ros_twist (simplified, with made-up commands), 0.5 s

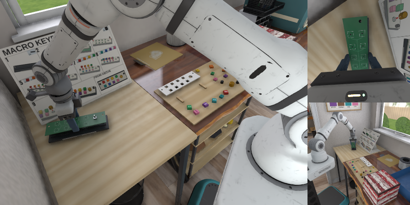R 686 121 52, 1 0 -100, 71 -71 1, 57. Base. Camera 202 366 577, 37 -61 -70, -87 -49 -4

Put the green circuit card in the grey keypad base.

twist: {linear: {x: 0.005, y: -0.003, z: -0.021}, angular: {x: 0.00, y: 0.00, z: 0.00}}
gripper: {position: 0.045}
cmd_vel: {linear: {x: 0.000, y: 0.000}, angular: {z: 0.000}}
